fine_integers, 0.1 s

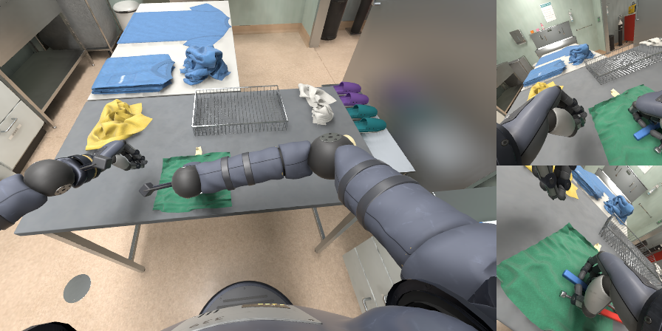R 481 130 841, 0 0 -100, 99 14 0, 3, tips 18 33 106, 18 58 108, 7 44 68, -9 40 60, -21 40 54. L 520 271 938, 19 -37 -91, -98 0 -20, 0, tips 14 -43 123, 22 -52 126, 4 -49 125, -13 -51 122, -27 -53 109. Base. Head -6 54. Camera 123 -7 1438, 58 -6 -81, -10 -99 0
48115,13015,84132,20560,23701,42,279,1764,3311,10631,1829,5798,10803,651,4382,6760,-949,3990,5972,-2086,3976,5391,51970,27144,93798,20436,-21310,6167,0,1442,-4281,12256,2196,-5177,12583,367,-4947,12480,-1252,-5063,12156,-2742,-5261,10919,0,0,0,-1016,9478

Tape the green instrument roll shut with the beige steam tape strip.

48135,13235,84477,20635,23684,1,0,1802,3681,10381,1931,5166,10421,650,4381,6506,-950,4088,5712,-2069,3973,5287,51975,27138,93797,20436,-21311,6166,0,1508,-4494,12265,2110,-4848,12505,384,-4939,12528,-1252,-5070,12155,-2736,-5269,10919,2,0,1,-1046,9470
